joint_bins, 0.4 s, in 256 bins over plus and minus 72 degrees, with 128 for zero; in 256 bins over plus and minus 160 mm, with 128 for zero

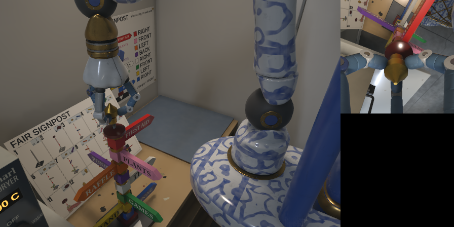R joints -20 5 21 105 -2 70 -133, 355 245 400, 1 1 -100, -99 10 -1, 27, tips 0 -23 131, 19 9 132, -17 9 132. Torso joints 572. Base. Camera -7 576 715, 44 -72 -54, -85 -53 1

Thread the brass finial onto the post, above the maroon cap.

128 128 128 127 128 128 129 21 128 128 128 128 128 128 128 128 128 128 128 128 128
